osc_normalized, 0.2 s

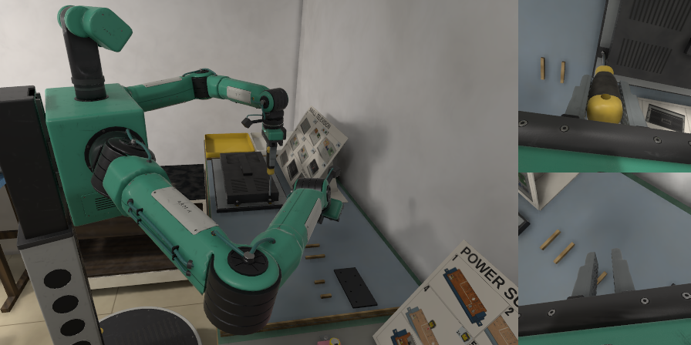R 587 -348 138, 62 36 -70, 50 -87 0, 18. L 566 -67 202, 0 1 -100, 31 95 1, 32. Base. Camera -5 -965 684, 45 77 -45, 87 -49 3

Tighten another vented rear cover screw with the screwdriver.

[0.000, 0.000, 0.000, 0.000, 0.000, 0.000, 0.67, -0.005, -0.009, -0.001, 0.010, 0.001, 0.687, 1.00, 0.000, 0.000, 0.000]
